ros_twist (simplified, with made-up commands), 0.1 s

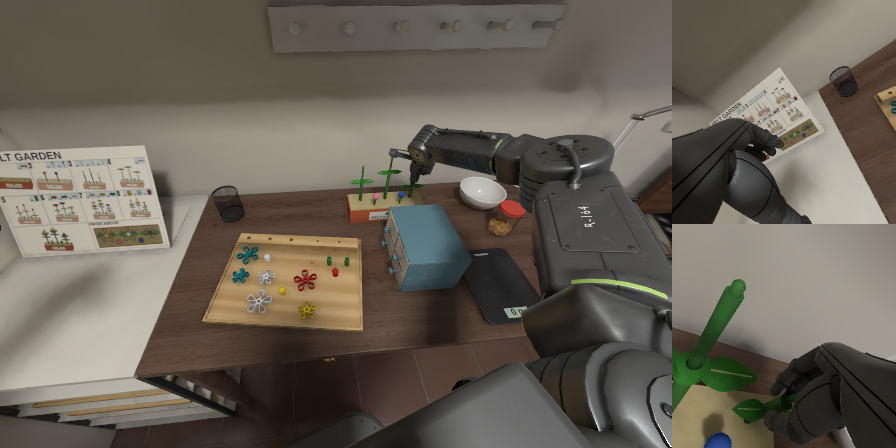R 642 -492 128, 0 0 -100, 70 -71 0, 13, tips 13 26 104, 21 53 105, 5 52 105, -8 36 49, -19 35 44. L 459 336 353, 0 0 -100, -100 0 0, 81, tips 13 10 103, 18 -89 104, 3 -90 105, -11 -90 102, -24 -88 86. Base. Head -21 46. Camera 129 -29 593, 65 -25 -72, -35 -93 0

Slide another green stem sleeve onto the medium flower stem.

right_twist: {linear: {x: 0.000, y: 0.000, z: 0.000}, angular: {x: 0.00, y: 0.00, z: 0.00}}
right_gripper: {position: 0.027}
right_thumb: {thumb_x: 0.000, thumb_y: 0.000, thumb_z: 0.000}
right_index: {index_x: 0.000, index_y: 0.000, index_z: 0.000}
right_middle: {middle_x: 0.000, middle_y: 0.000, middle_z: 0.000}
right_ring: {ring_x: 0.000, ring_y: 0.000, ring_z: 0.000}
right_little: {little_x: 0.005, little_y: -0.010, little_z: 0.015}
left_twist: {linear: {x: 0.000, y: 0.000, z: 0.000}, angular: {x: 0.00, y: 0.00, z: 0.00}}
left_gripper: {position: 0.081}
left_thumb: {thumb_x: 0.000, thumb_y: 0.000, thumb_z: 0.000}
left_index: {index_x: 0.000, index_y: 0.000, index_z: 0.000}
left_middle: {middle_x: 0.000, middle_y: 0.000, middle_z: 0.000}
left_ring: {ring_x: 0.000, ring_y: 0.000, ring_z: 0.000}
left_little: {little_x: 0.000, little_y: 0.000, little_z: 0.000}
cmd_vel: {linear: {x: 0.000, y: 0.000}, angular: {z: 0.00}}
head: {pan: 0.00, tilt: 0.00}
